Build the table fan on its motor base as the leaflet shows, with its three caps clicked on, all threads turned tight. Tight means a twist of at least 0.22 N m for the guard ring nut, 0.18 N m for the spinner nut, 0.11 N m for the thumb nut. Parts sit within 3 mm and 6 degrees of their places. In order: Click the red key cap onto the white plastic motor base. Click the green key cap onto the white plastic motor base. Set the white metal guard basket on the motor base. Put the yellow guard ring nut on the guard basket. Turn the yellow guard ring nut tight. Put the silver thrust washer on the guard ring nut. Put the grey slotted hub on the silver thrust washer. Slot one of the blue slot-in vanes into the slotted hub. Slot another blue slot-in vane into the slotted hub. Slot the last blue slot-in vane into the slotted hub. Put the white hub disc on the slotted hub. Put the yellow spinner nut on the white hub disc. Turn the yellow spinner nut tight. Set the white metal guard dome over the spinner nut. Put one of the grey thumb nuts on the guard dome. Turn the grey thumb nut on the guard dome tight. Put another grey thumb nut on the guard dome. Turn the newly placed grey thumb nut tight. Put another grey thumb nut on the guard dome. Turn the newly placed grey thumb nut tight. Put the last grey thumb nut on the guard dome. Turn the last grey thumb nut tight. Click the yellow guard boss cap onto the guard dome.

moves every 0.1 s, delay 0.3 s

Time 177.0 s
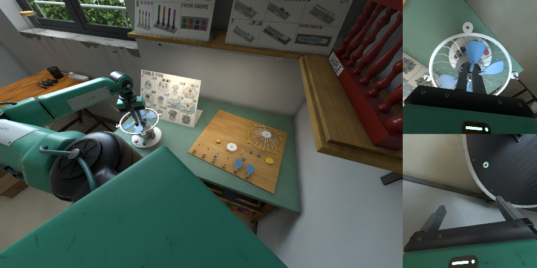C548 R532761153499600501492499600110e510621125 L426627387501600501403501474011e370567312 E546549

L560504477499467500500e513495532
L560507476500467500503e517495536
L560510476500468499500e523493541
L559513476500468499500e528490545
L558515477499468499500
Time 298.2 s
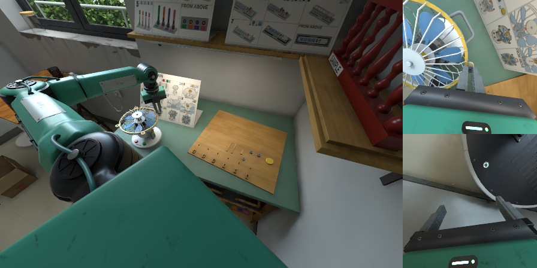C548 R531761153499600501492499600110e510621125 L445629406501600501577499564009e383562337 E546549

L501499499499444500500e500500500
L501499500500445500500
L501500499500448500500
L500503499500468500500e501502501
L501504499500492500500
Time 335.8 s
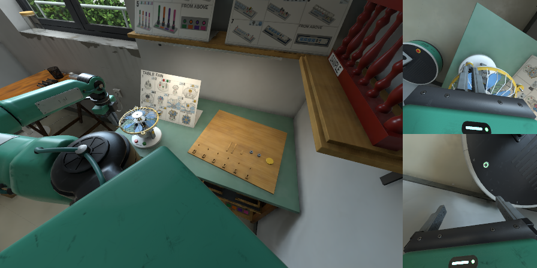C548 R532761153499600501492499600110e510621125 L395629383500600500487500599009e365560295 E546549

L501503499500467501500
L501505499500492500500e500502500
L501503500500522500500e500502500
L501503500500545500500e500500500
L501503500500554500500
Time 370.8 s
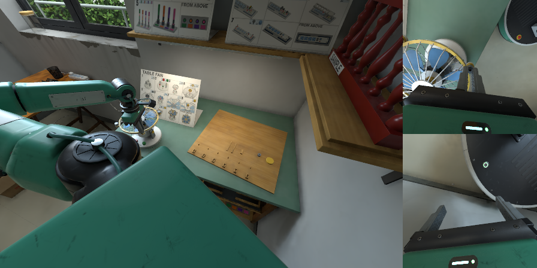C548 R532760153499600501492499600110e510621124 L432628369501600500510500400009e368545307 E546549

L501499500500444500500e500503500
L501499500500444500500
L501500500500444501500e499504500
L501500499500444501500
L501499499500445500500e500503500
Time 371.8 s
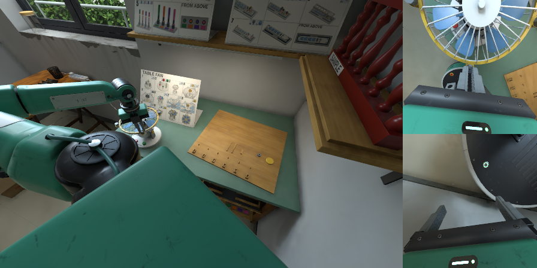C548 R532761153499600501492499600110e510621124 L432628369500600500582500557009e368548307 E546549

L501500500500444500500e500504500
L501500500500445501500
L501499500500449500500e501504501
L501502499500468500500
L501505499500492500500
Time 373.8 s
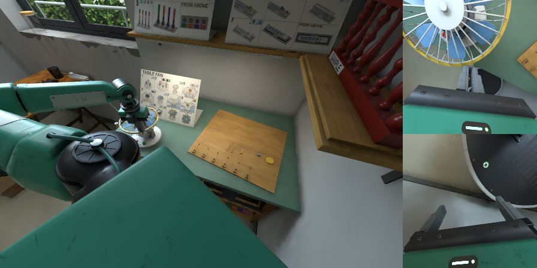C548 R531760153499600501492499600110e509620125 L432628370500600501597500474007e368545307 E546549

L501503501500557500500e501498502
L501503501500557500500
L502503501500557500500e500499501
L502503501500556500500
L502503501500557500500e499500500
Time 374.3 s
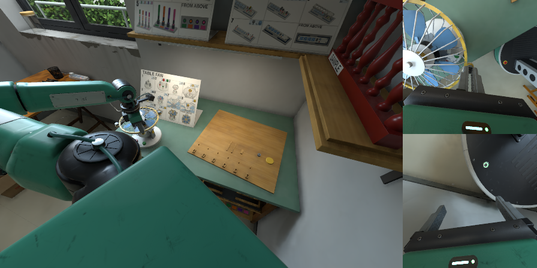C548 R531761154499600501492499600110e509621125 L431629370501600500526500403007e368544308 E546549

L502503501500557500500
L502503501500556500500e500498501
L502503500500557500500
L502503500500557500500e500499501
L502503500500557500500
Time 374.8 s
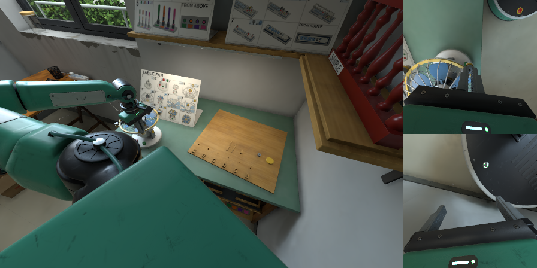C548 R531761154499600501492499600110e509621125 L431628370500600500430500429007e369543308 E546549

L502503500500557500500e500499501
L502503500500557500500
L502503500499553500500e501500503
L502503500499533500500
L502503500500513500500
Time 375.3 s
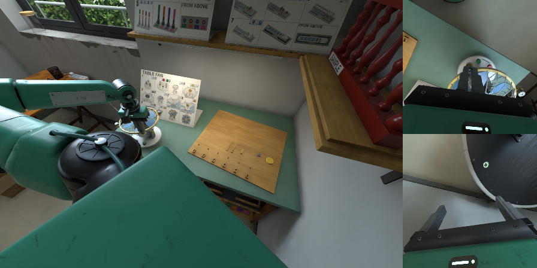C548 R531761153499600501492499600110e509621125 L431629370500600500403500525007e369542308 E546549

hold
hold
L502500500
L502497500500496500500
L502497500500477500500
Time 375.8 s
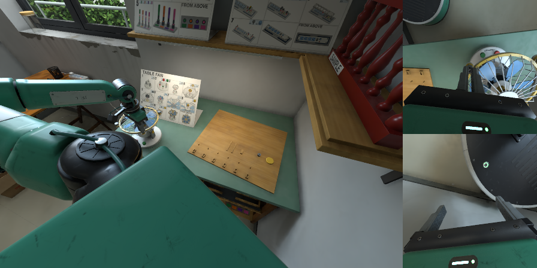C548 R531761153499600501492499600110e509621125 L431629370500600500421500561007e369542309 E546549

L501497499500456500500e499502498
L501498499500447500500
L501499500500445500500e499503499
L501500500500444500500
L501500500500444500500e499502499
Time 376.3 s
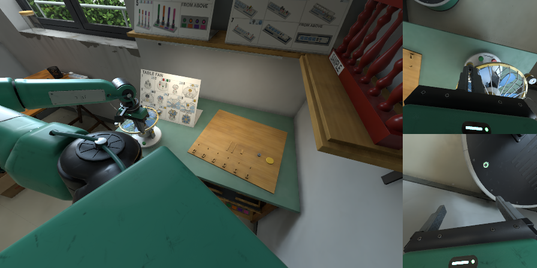C548 R531760153499600501492499600110e509620124 L432628369500600500401500511007e369542308 E546549

L501499500500444500500
L502499500500444500500e499503499
L501500499500444500500
L501499499500444500500e499503498
L501499500500444500500
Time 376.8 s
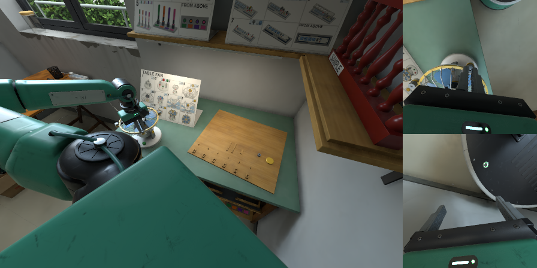C548 R531761153499600501492499600110e510621124 L432628369501600500440500420007e369543308 E546549

L501499500500444500500e500503500
L501500500500444500500
L501500500501445500500e499503498
L501499499500445501500
L501499499500444500500e500503500
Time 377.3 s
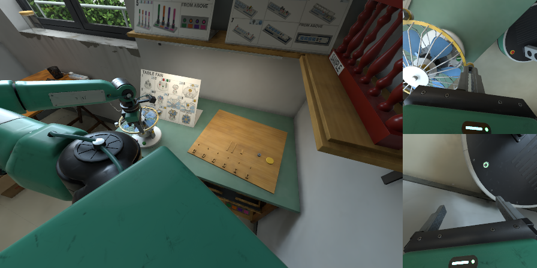C548 R531760153499600501492499600110e510621124 L432628369501600500540500408007e368544307 E546549

L501499500500444500500
L501499500500445500500e499503499
L501499500500444500500
L501500500500444500500e499504499
L501500499500445500500
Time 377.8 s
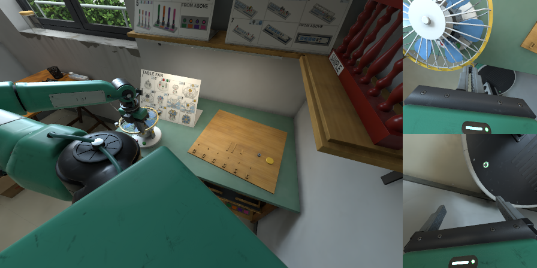C548 R531761153499600501492499600110e510621124 L432628369500600500599500487007e368545307 E546549

L501499499500445500500e501503501
L501499499500444501500
L501499500500444501500e500505501
L501499500500444500500
L501499500500444500500e499504499
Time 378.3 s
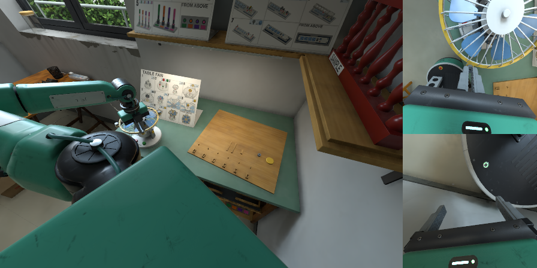C548 R532761153499600501492499600110e510621124 L432628369500600500561500580007e368546307 E546549

L501500500500444500500
L502500500500448500500e500502501
L501503499500468500500
L501505500500492500500
L501503500500521500500
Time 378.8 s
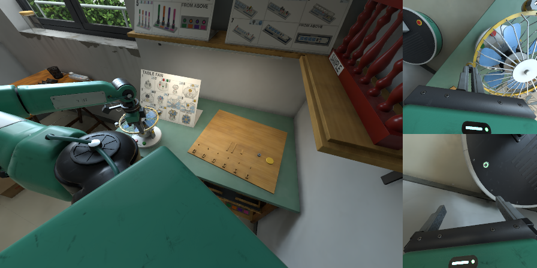C548 R532761153499600501492499600110e510621124 L432628369500600500464500593007e368548307 E546549

L501503500500544500500e500499500
L501503500500555500500
L501503500500557500500e502499503
L501503500500557501500
L501503500500557501500e500498501
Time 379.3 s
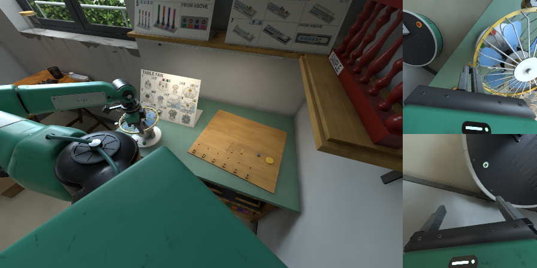C548 R531760153499600501492499600110e509620125 L432628370500600500505500600007e368546307 E546549

L501503500500557500500
L501503500500557500500e500499500
L501503500500557500500
L501503500500557500500e502498503
L502503500500557501500
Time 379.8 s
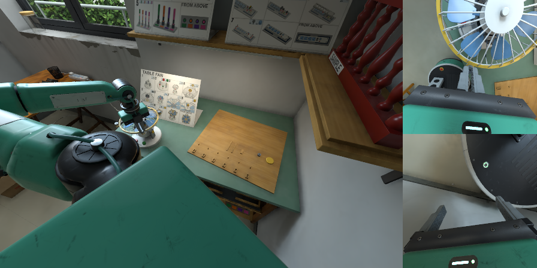C548 R531761153499600501492499600110e509621125 L431628370500600500589500546007e368545307 E546549

L502503500500557500500e502499503
L501503500500558500500
L501503500500557500500e501500501
L501503500500557500500
L502503500500557500500e501499502
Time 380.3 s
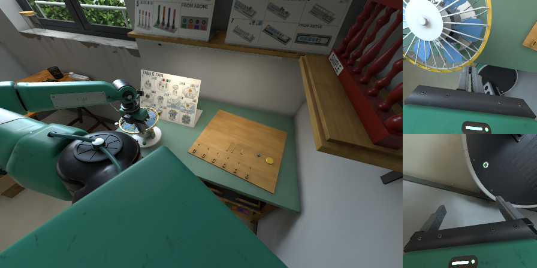C548 R531761154499600501492499600110e509621125 L432629370500600501584500446007e368544308 E546549

L502503500500557500500
L502503500500557500500e501499502
L502503500500558501500
L502503500500558500500e501500502
L501503500499557500500
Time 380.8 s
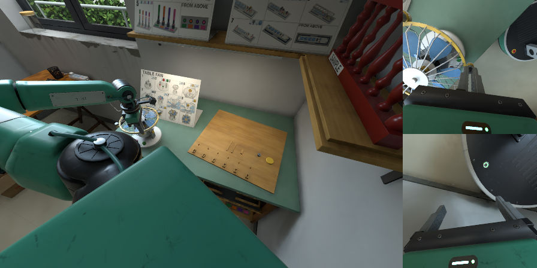C548 R531761153499600501492499600110e509621125 L432629370501600500496501400007e369543308 E546549

L501503500500557500500e501500502
L501503500500557500500
L501503500500557500500e501499502
L501503500500557500500
L501503500500557500500e501500502
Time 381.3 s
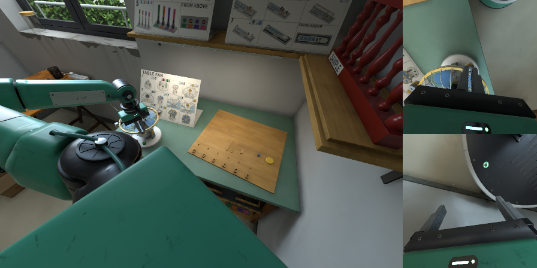C548 R531761153499600501492499600110e509621125 L431629370501600500411501454007e369542309 E546549

L501503500500557500500
L501503500500553500500e501500502
L501503500500534500500
hold
hold
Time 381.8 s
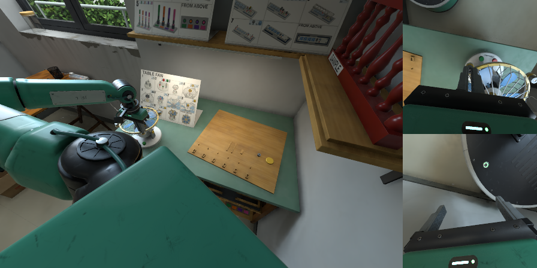C548 R531761153499600501492499600110e509621125 L431629370501600500414501552007e369541309 E546549

hold
L501500500
L501497500500497500500
L501497500500478500500
L502497499500457500500e501502501
L502498499500446500500
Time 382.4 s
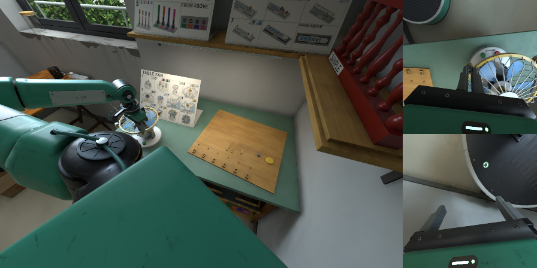C548 R531761153499600501492499600110e510621124 L432629369501600500419501559007e369541308 E546549

L501499500500445500500e500503500
L501500500500444500500
L501500500500444500500e499503499
L501499500500445500500
L501499500500445500500e499503499
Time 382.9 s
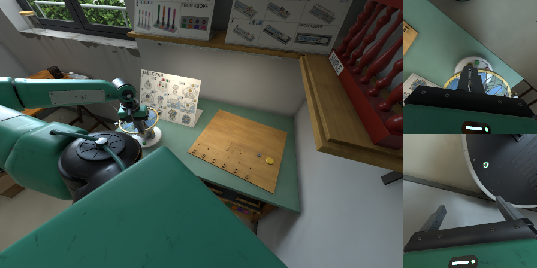C548 R532761153499600501492499600110e510621124 L432628369501600500405501470007e369541308 E546549

L501499500500444500500
L501499500500444500500e500502500
L501499500500445500500
L501500499500444500500e500503500
L501500499501444500500
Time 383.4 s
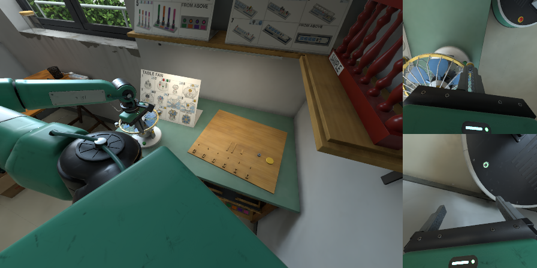C548 R531761153499600501492499600110e510621124 L432628369500600500478500403007e369542308 E546549

L501499500501444500500e499503498
L501499500500444500500
L501499500500444500500e499503499
L501500499500445500500
L501500499500444500500e499503499
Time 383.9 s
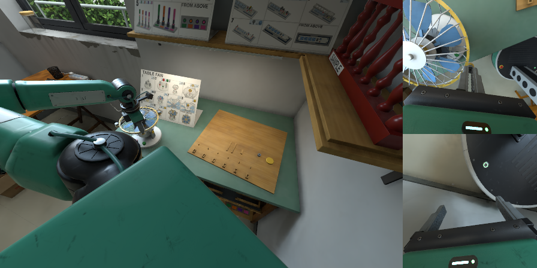C548 R531760153499600501492499600110e510621124 L432628369500600500573500432007e369543307 E546549

L501499499500444500500
L501499500500444500500e499503499
L501499500500444500500
L501499500500444500500e501503502
L501499499500445500500
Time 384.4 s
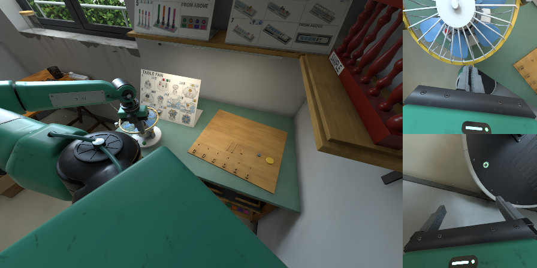C548 R531760153499600501492499600110e509621124 L432628369500600500596500529007e368544307 E546549

L502500500500445500500e500504501
L502500500500444500500
L501499500500444500500e500504500
L501499499500445500500
L501500499500449500500e501503501
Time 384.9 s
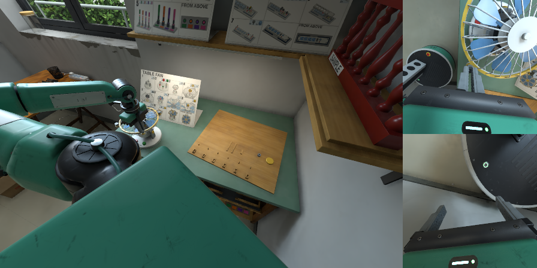C548 R531761153499600501492499600110e510621124 L432628369500600500523500597007e368545307 E546549

L501502500500468500500
L501505500500492500500
L501504500499521500500
L501503499499544500500e500499501
L501503500500554500500
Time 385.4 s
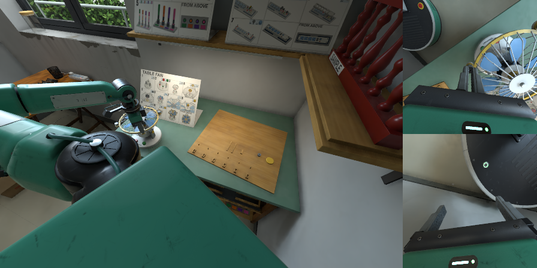C548 R531761153499600501492499600110e509621124 L432629369500600500456500590007e368546307 E546549

L500503500500556500500e500499500
L500503500500557501500
L500503500500558501500e500498501
L501503500500557500500
L501503501500556500500e501498502
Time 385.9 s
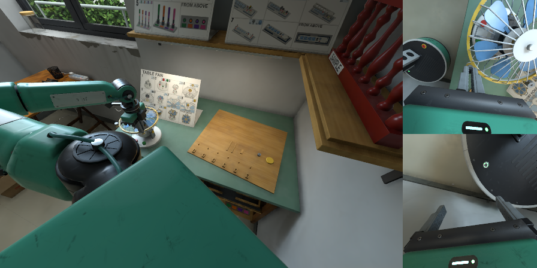C548 R531760153499600501492499600110e509620125 L432628370500600500546500589007e368544308 E546549

L501503501500556500500
L501503501500557500500e501499502
L501503501500557500500
L501503501500557500500e501499502
L501503501500557500500
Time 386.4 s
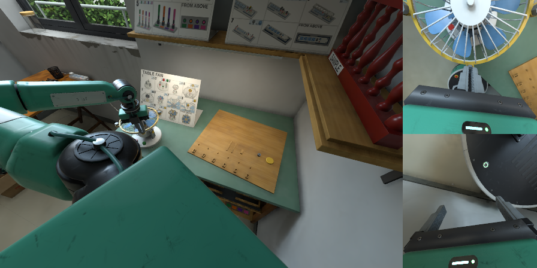C548 R531761154499600501492499600110e509621125 L432629369500600500600500505007e369544308 E546549

L501503501501557500500e501499501
L502503501501557500500
L502503501500557500500e501500502
L502503501500557500500
L502503501500557500500e501500502
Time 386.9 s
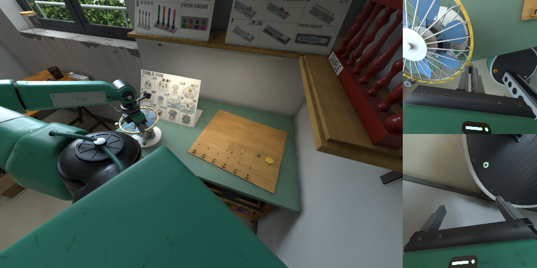C548 R531761154499600501492499600110e510621125 L431629370500600501555500417007e369542308 E546549

L502503500500557500500
L502503500500557500500e501499502
L502503500500558500500
L502503500500558500500e501500502
L502503500500557500500
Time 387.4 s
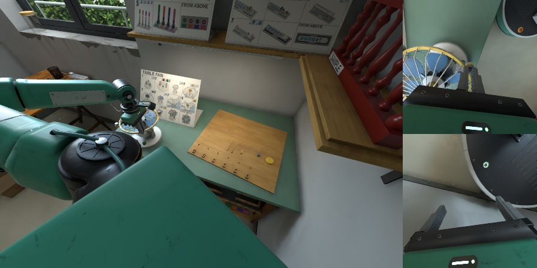C548 R531761153499600501492499600110e509621125 L431629369500600500456500410007e369541309 E546549

L502503500500557500500e500500501
L502503500500557500500
L502503500500557500500e501499502
L502503500499557500500
L502503500499553500500e500500502
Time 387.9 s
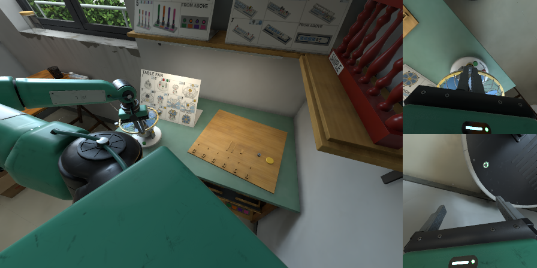C548 R531761153499600501492499600110e509621125 L431629370500600500400500494007e369540309 E546549

L501503500500534500500
hold
L501503500500503500500
hold
L501502500
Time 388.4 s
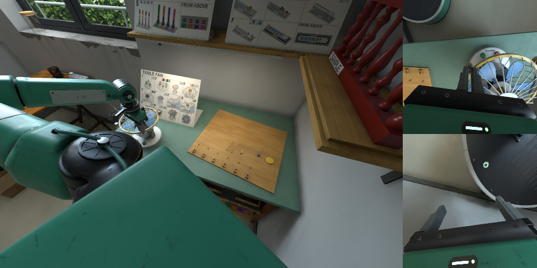C548 R531761153499600501492499600110e509621125 L431629370500600500420500560007e369540309 E546549

L501500500
L501497499500497500500
L501496499500477500500
L502497499500456500500e500502500
L502499500500447500500
L501500500500445500500e500503500
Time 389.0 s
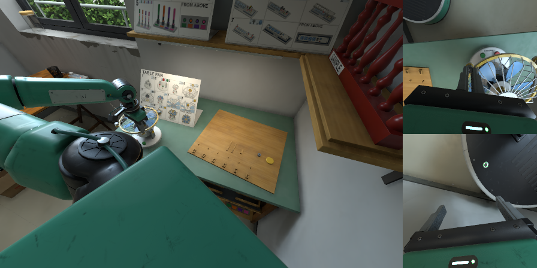C548 R532760153499600501492499600110e509620124 L432628369500600500413501549007e370539308 E546549

L501500500500444500500
L501499500500444500500e499502499
L501499500500445500500
L501499500500444500500e499502499
L501499500500444500500
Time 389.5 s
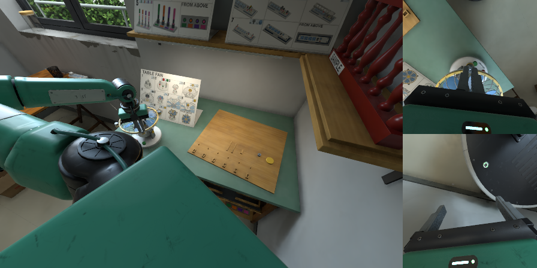C548 R531760153499600501492499600110e509620124 L432628369501600500413500451007e369540308 E546549

L501499499500445500500e499503498
L501500499500445500500
L501500500500444500500e499502499
L501499500500444500500
L501499500500445500500e500503500
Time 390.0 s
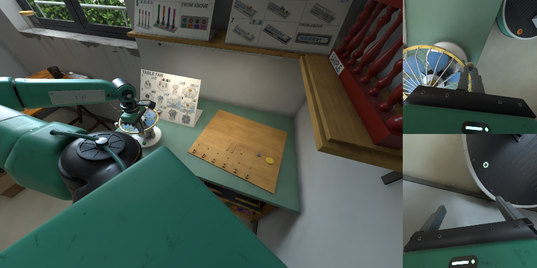C548 R531760153499600501492499600110e509620124 L432628369501600500498500400007e369541308 E546549

L501499500500445501500
L501499500500444501500e500503501
L502499499501444500500
L501500499501444500500e499503498
L501499500500444500500
